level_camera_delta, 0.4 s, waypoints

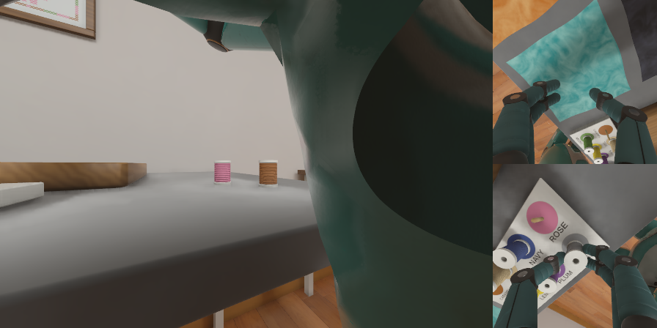R -214 -22 61, 1 100 0, 95 -1 -31, 23, tips 0 -21 145, 12 19 146, -12 19 146. L -651 -84 -56, 0 100 1, 14 -1 99, 43, tips 0 31 145, 12 -30 146, -12 -30 147. Base. Head -43 0. Camera 38, 0 0 100, 100 0 0

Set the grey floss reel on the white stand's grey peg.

R500506500500499500486t500510497i500491497m500494498 L500500500500500500501t500500500i500500500m500500500
